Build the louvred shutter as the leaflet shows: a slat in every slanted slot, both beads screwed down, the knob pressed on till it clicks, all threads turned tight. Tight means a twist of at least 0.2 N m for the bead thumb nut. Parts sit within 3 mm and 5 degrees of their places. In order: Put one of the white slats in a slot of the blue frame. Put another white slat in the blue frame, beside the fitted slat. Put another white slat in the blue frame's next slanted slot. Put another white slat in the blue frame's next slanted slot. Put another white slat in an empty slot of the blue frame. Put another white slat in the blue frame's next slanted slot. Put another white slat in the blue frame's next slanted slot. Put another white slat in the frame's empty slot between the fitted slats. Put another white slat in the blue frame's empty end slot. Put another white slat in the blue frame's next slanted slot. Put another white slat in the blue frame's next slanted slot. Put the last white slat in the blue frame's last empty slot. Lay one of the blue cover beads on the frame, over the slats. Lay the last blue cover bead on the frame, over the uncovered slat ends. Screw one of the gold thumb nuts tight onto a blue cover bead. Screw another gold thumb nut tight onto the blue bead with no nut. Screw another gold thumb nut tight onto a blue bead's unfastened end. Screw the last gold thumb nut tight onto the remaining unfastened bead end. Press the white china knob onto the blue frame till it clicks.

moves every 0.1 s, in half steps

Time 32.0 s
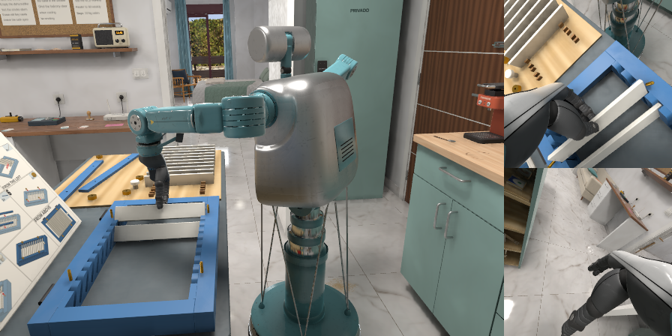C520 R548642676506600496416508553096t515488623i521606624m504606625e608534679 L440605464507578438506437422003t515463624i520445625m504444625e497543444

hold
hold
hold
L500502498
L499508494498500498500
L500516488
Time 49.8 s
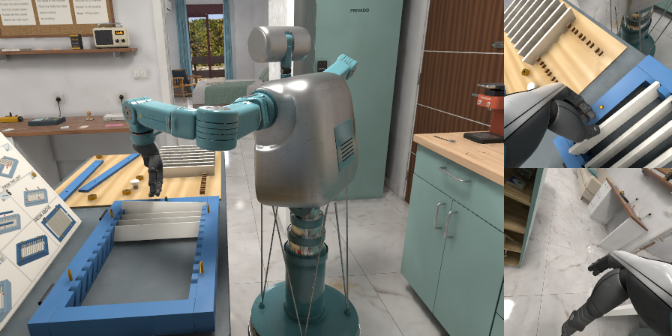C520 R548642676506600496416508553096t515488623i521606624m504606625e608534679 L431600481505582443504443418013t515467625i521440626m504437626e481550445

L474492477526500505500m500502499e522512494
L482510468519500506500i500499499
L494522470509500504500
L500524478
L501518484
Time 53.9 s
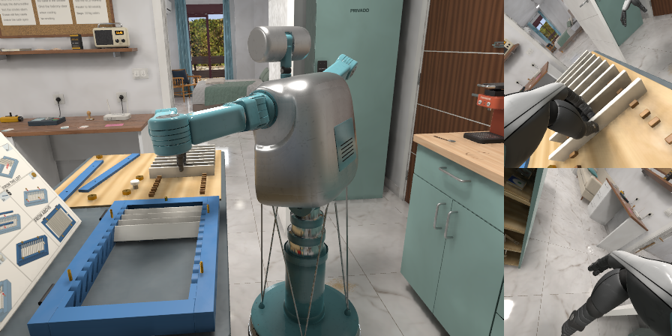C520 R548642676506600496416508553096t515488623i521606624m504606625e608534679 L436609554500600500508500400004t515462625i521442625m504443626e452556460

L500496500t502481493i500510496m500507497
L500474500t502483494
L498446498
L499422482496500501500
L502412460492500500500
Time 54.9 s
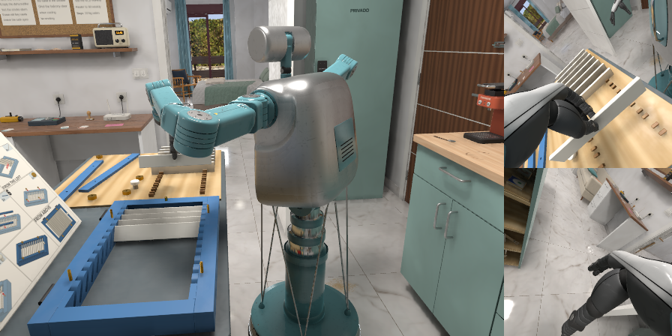C520 R548642676506600496416508553096t515488623i521606624m504606625e608534679 L437589525501599484508484402003t515461625i522443625m504443625e469553450

L504502387478500498500
L504502385480500496500e567506478
L504502385480500496500
L506502387478500498500
L506502387478500498500
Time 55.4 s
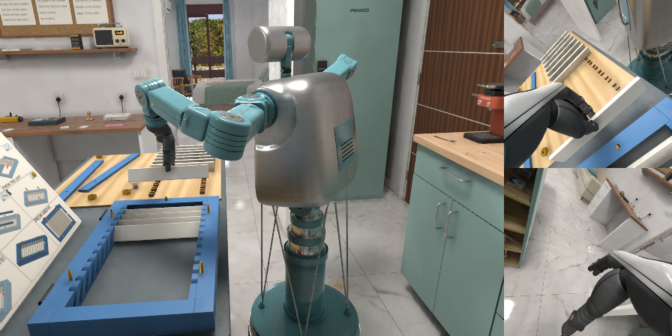C520 R548642676506600496416508553096t515488623i521606624m504606625e608534679 L439590495503594467507467406003t515461625i522443625m504443625e487554444

L504502385478500498500
L504502385478500498500e546500495
L506502385480500498500e541498498
L506502385480500498500e543476500
L506502385478500498500e538468501
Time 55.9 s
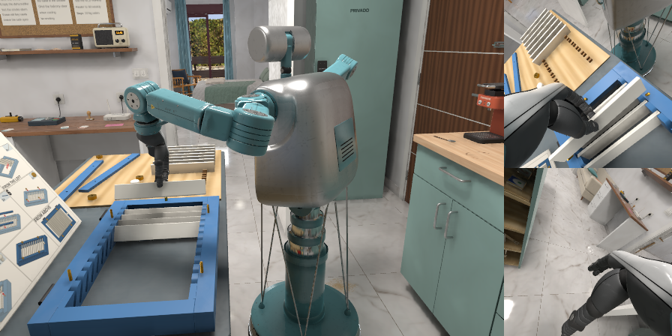C520 R548642676506600496416508553096t515488623i521606624m504606625e608534679 L440590464504587451507451413003t515461625i522443625m504443625e500552443

L504502387478500498500
L504506387480500498500
L505514391480500498500
L506528403484500499500
L505540420490502500500
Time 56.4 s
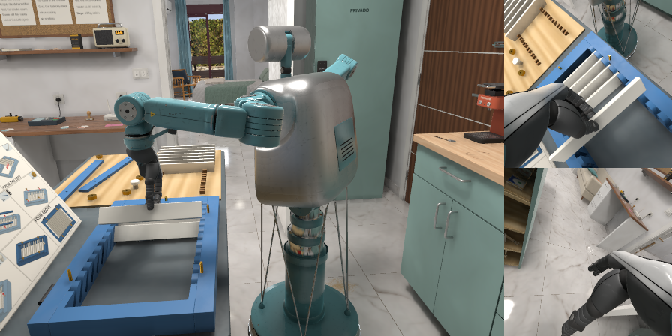C520 R548642676506600496416508553096t515488623i521606624m504606625e608534679 L442594437505579439506439421003t515461625i522443625m504443625e506548443

L504542440
L502536460e506516499
L502522480e500510500
L501508494498500500500e500504500
hold
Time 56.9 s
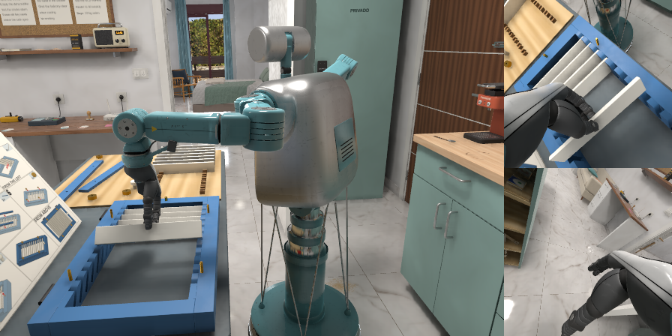C520 R548642676506600496416508553096t515488623i521606624m504606625e608534679 L442600429505578438505438422003t515461625i522443625m504443625e507550443

hold
hold
L499504496502502500500
L500508490502504500500
L501510486502504500500
L501512486
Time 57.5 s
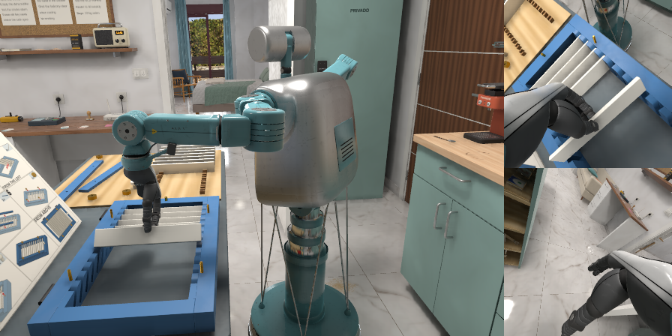C520 R548642676506600496416508553096t515488623i521606624m504606625e608534679 L442601427504579439504439421003t515461625i522443625m504443625e507551443

L502510492
L500508498
L500508498
L501508496
L500508492
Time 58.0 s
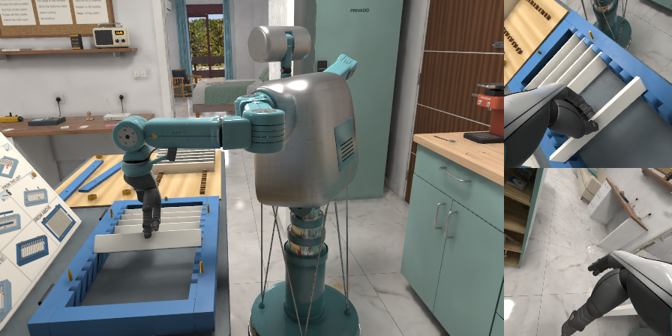C520 R548642676506600496416508553096t515488623i521606624m504606625e608534679 L442604426504579439504439421003t515461625i522443625m504443625e507551443

L500508490
Lt500484494i499510496m501507497
hold
hold
L500504498
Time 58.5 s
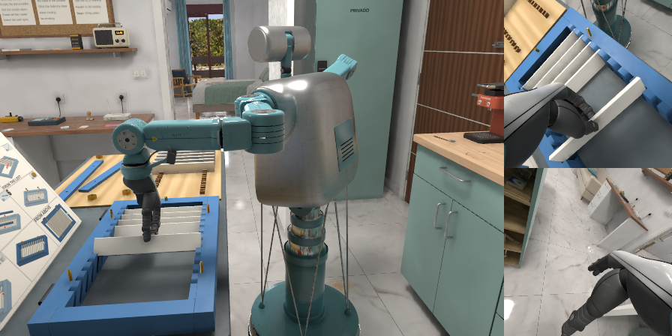C520 R548642676506600496416508553096t515488623i521606624m504606625e608534679 L442605425503579439504439421003t515461625i522443625m505443625e507551443

L501508494500500498500
L502516488
L501522482t501488496i499508497m500505498
L500524480t500496499i500503499m500502499
L502522480t500501500i500499500m500499500
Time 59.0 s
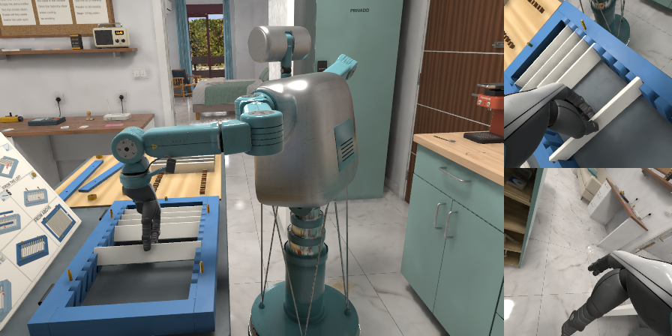C520 R548642676506600496416508553096t515488623i521606624m504606625e608534679 L443609421504579439503439421003t515462625i522443625m505443625e506552443

L500514488t500501500i500498500m500498500
L501504496t500501500i500498500m500498500
Lt500502500i500498500m500497500
Lt500503500i500497500m500497500
Lm500498500
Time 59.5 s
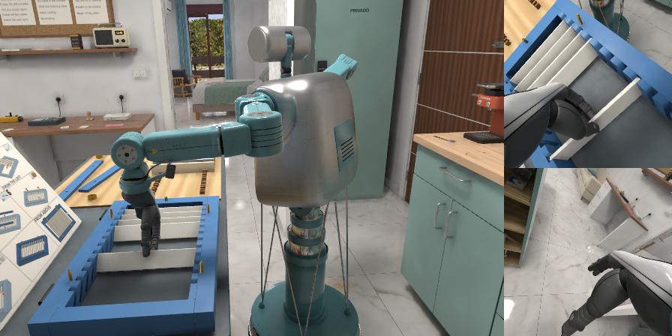C520 R548642676506600496416508553096t515488623i521606624m504606625e608534679 L443611420504579439503439421011t515465625i522439625m504439626e506553443

Lt500503499i500499500
Li500501500
L500490508
L498472522
L497460546502500500500
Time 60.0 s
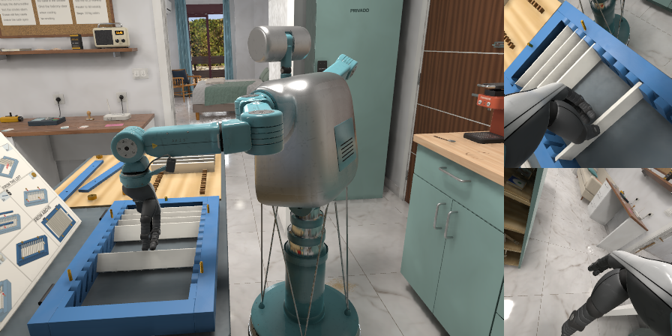C520 R548642676506600496416508553096t515488623i521606624m504606625e608534679 L442607423504579439503439421013t515467624i522440625m504439626e506552443

L496456575506500501500
L496466595510500500500e500502500
L494480603514498501500
L494490607516498501500
L493494609516498501500
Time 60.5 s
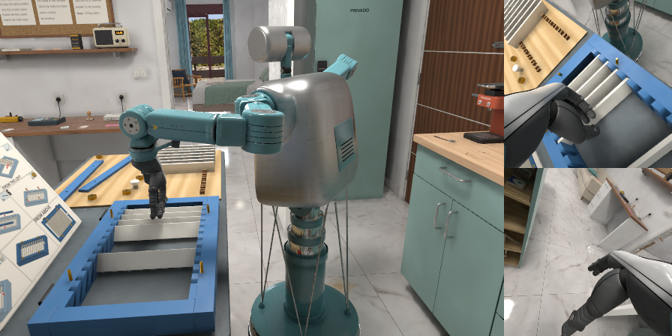C520 R548642676506600496416508553096t515488623i521606624m504606625e608534679 L441601449504585447504447415013t515467624i522440625m504439626e506551443

L493494611516500501500
L493494611516500501500e472510499
L493494609518498501500e470516498
L493494609518498501500
L495496609516500501500
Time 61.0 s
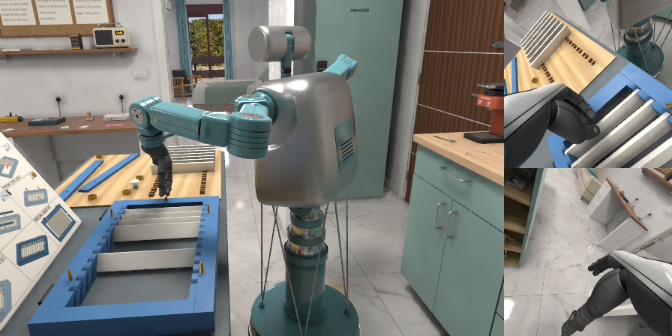C520 R548642676506600496416508553096t515488623i521606624m504606625e608534679 L440599478503591459506459409013t515467624i522440625m504439626e499553443

L495496609516500501500
L493494609518498501500
L493494609518498501500e441506509
L493494609518500501500e435510512
L493494609518500501500
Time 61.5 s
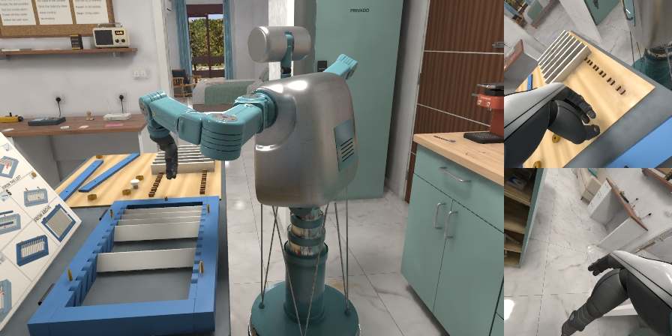C520 R548642676506600496416508553096t515488623i521606624m504606625e608534679 L438598508502596473506473404013t515467624i522440625m504439626e484554445

L493494609516500501500
L495494609516500501500
L493494609518498501500
L493494609518498501500
L495494609516500501500
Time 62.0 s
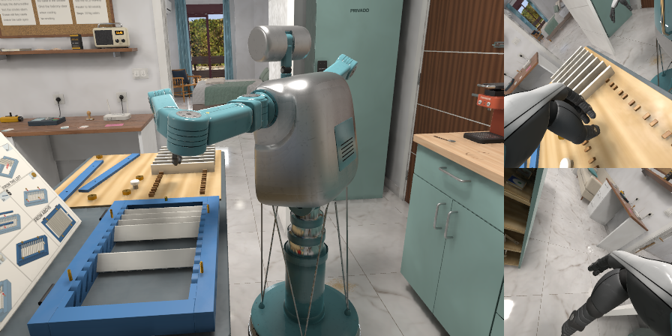C520 R548642676506600496416508553096t515488623i521606624m504606625e608534679 L437596537501599486507486401013t515467624i522440625m504439626e464553452

L493494609516500501500
L492500606516498501500
L493508600516498503500
L496522583514500503500
L498540553510500502500
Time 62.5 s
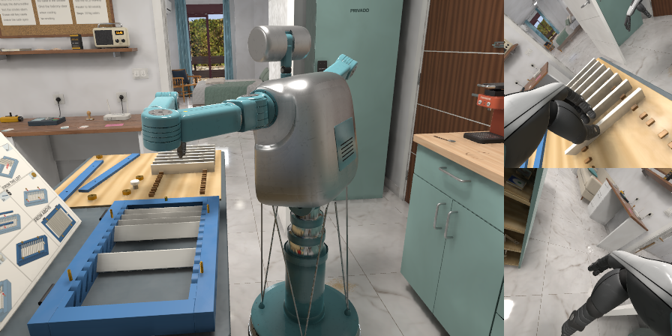C520 R548642676507600496416508553096t515488623i521606624m504606625e608534679 L436599562501600498508498400013t515467624i522440625m504439626e445555467

L497538526
L496522509
hold
hold
L500500498
hold
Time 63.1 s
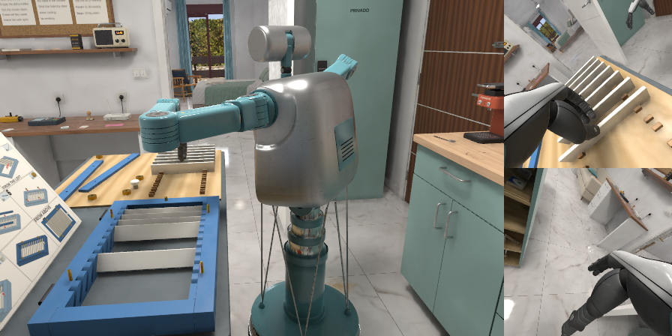C520 R548642676506600496416508553096t515488623i521606624m504606625e608534679 L435603564500600500508500400013t515467624i522440625m504439626e443556469

hold
L498514500
L498526500t500498500i499502500m500503499
L500528500t500496500i499504500m500506499
L500522500m500505500
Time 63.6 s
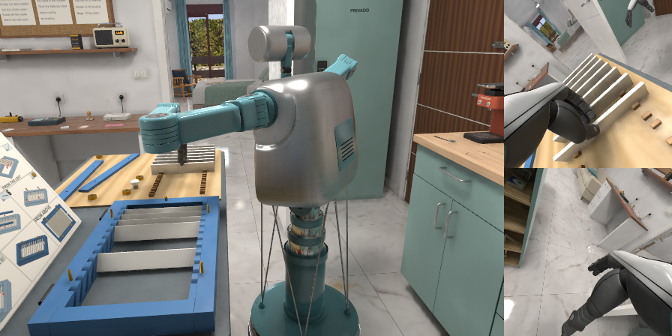C520 R548642676506600496416508553096t515488623i521606624m504606625e608534679 L435607564500600500508500400010t515466624i521441625m504441625e443557469

L500514500t500496500i500504500m500504500
Lt500501500i500504500m500504500
Li500505500m500499500
Lt501494498i500502499m500501499
Lt501487496i500504498m500502499
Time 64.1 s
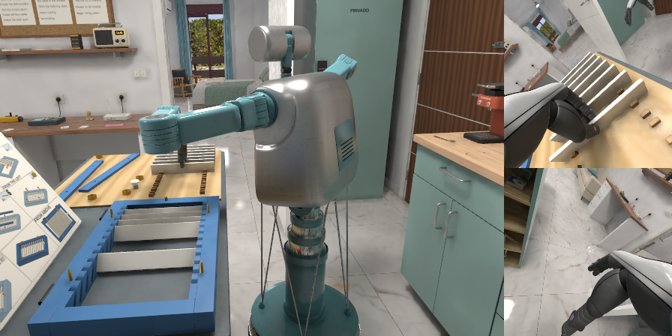C520 R548642676506600496416508553096t515488623i521606624m504606625e608534679 L435609564500600500508500400006t515466624i521446626m504444625e443558469

L500496500t502482494i499507496m500505498
L500476500t501485495i499509496
L500450498m500506497
L501426484498500500500
L502416468496500499500
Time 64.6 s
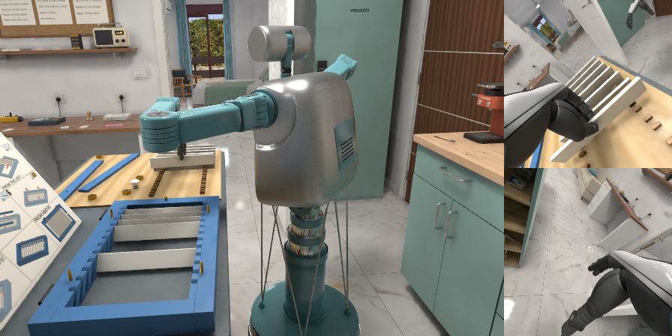C520 R548642676506600496416508553096t515488623i521606624m504606625e608534679 L435599563500600499508499400003t515463624i520445625m504445625e444556468

L504432440490500498500
L505460413484500499500
L503482399482500499500
L504496395482500497500
L504500393482502497500e566506452
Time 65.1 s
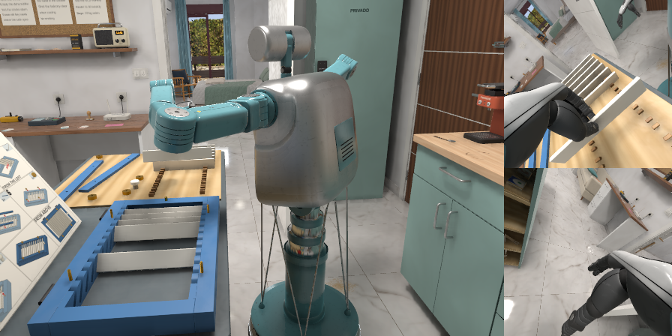C520 R548642676506600496416508553096t515488623i521606624m504606625e608534679 L436589541501599487508487401003t515463624i520445625m504445625e457553456

L506502393480502498500e567512458
L506502393480500498500e566514464
L504502393480500498500e565510470
L504502393482500499500e568504472
L504504393480500498500e563500480
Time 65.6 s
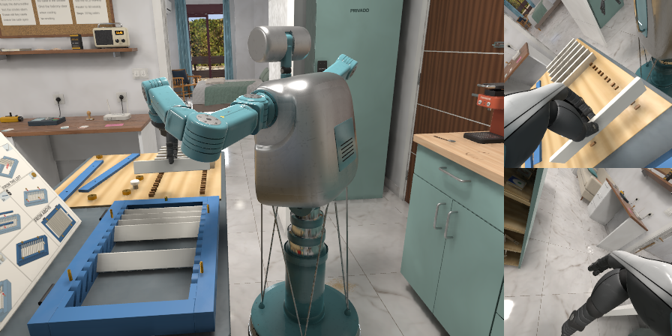C520 R548642676506600496416508553096t515488623i521606624m504606625e608534679 L438589512502596472508472404003t515463624i520445625m504445625e476555447

L504502393480500498500e558506483
L504502393480500498500
L504502393480502498500
L504504393480502496500
L504502393480500498500e550480495
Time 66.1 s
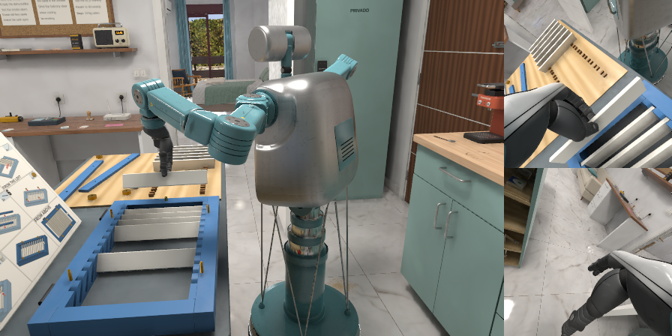C520 R548642676506600496416508553096t515488623i521606624m504606625e608534679 L439590483503590457506457410003t515463624i520445625m504445625e491556443

L504502393480500498500e554464496
L505502391480500498500e549460499
L504502393482500499500
L506508397482500499500
L504516403484500499500
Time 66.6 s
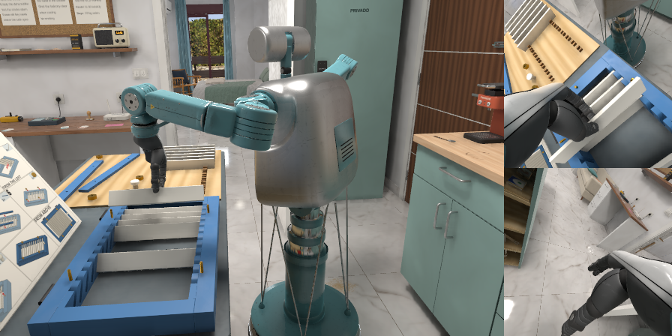C520 R548642676506600496416508553096t515488623i521606624m504606625e608534679 L441590455505582443505443418003t515463624i520445625m504445625e502549443

L504528415488500500500
L504540427492502500500
L502542447
L503534466
L501520484
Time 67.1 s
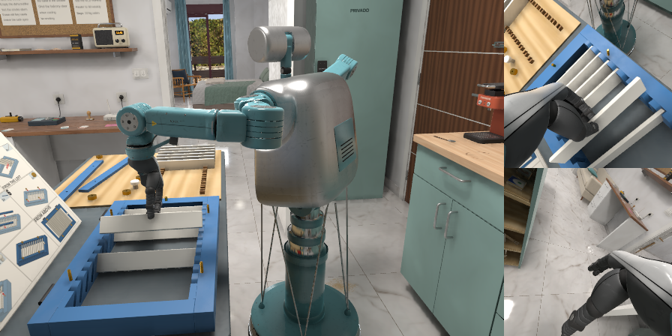C520 R548642676506600496416508553096t515488623i521606624m504606625e608534679 L441599438505579439505438421003t515463624i520445625m504445625e506549443

hold
L500500500
hold
hold
L501504496500502500500
L500508492498504498500
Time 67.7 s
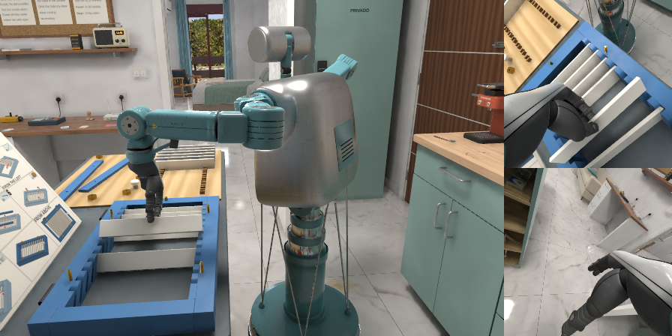C520 R548642676506600496416508553096t515488623i521606624m504606625e608534679 L442600437504579438504438422003t515463624i520445625m504445625e507549443

L500510488500504498500
L500512488500502500500
L502512492
L500508498e504512499
L500506498e498508500
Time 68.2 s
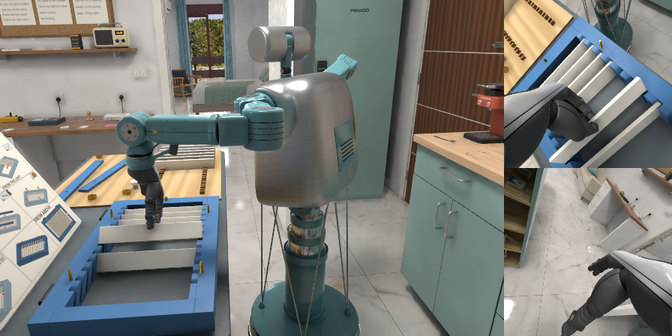C520 R548642676506600496416508553096t515488623i521606624m504606625e608534679 L442603435503578438503438422003t515463624i520445625m504445625e507551443

L501508496e500504500
L502508492
L500508490t500487496
hold
L500502498
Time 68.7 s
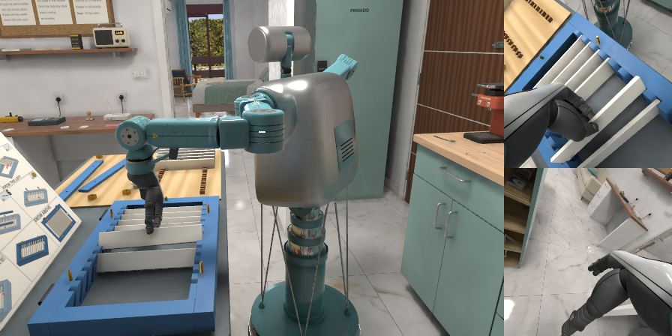C520 R548642676506600496416508553096t515488623i521606624m504606625e608534679 L442605433503578438503438422003t515463624i520445625m504445625e507551443

hold
hold
hold
L500504498498500500500
L501508496
L500516488498500500500
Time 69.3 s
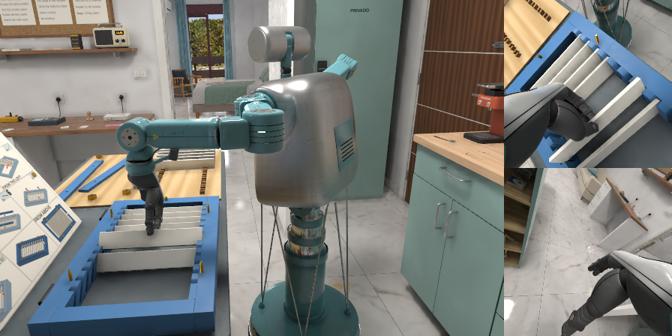C520 R548642676506600496416508553096t515488623i521606624m504606625e608534679 L442606432504578437503437422003t515463624i520445625m504445625e507551443

L501522482t500490497i500507497m500504498
L502524480t500497499i500502499m500502499
L503522482t501500500i500499500m500499500
L501516486t501501499i500498500m500498500
Lt501501500i500498500m500497500
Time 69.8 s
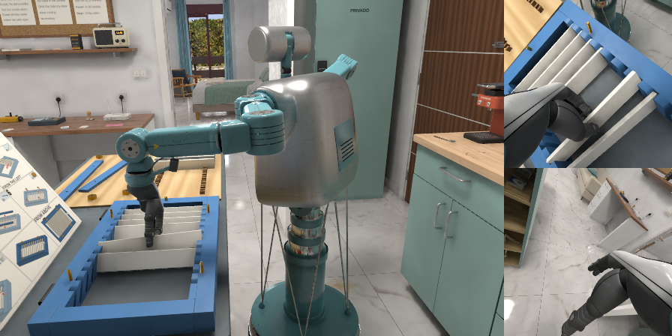C520 R548642676506600496416508553096t515488623i521606624m504606625e608534679 L442611428504578437503437422006t515465624i521443625m504444625e507552443

Lt500502500i500497500m500497500
Lt500502500
L500500500
Lm500499500
Li500499500m500499500
L501490506
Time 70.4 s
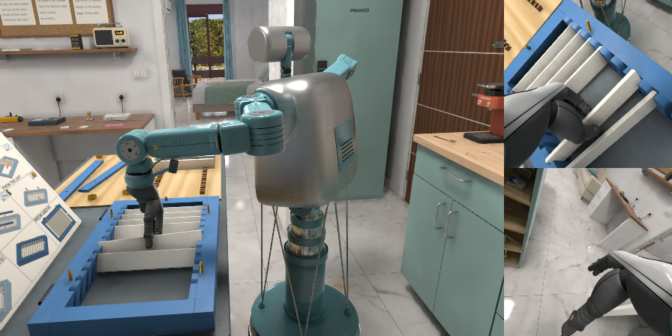C520 R548642676506600496416508553096t515488623i521606624m504606625e608534679 L442611428504578437503437423011t515467624i521440625m504440625e507552443

L502476519
L516462523508498500500
L539454520520496502500
L551460510526496503500m500499500e549508508
L549474501526498503500e544514506
